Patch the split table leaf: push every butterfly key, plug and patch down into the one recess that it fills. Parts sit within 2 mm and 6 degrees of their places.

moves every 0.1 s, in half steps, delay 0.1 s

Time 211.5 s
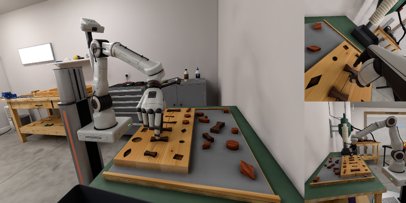C514 R500573402498600497480497402022t522535677i522595678m509561597r486558587l468556579e426471494

R506504527511500496500m500500503
R503510517m500500503r500500503l500500502
R498510505m500500503r500500503l501500502
Rl501500502
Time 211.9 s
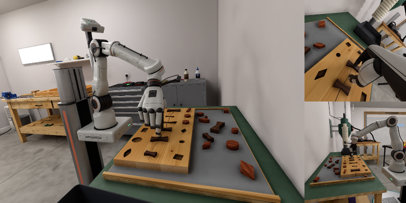C514 R502574407500600504480503402022t522536676i521597678m509562602r486558590l469556581e425470495

Ri500499500m500500502r500500503l501500502
Rr500499502l500499502
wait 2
R504494500
R514482497502498499500
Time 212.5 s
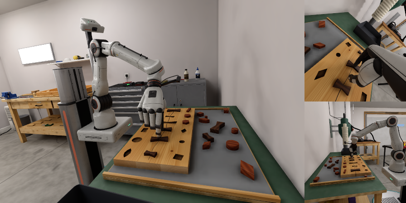C514 R501574407500600503480503402021t522536676i522596678m509562605r486557594l470555585e425470495

R538478486500494500500
R561482473497490502500
R579492465494488501500
R589496462495488498500
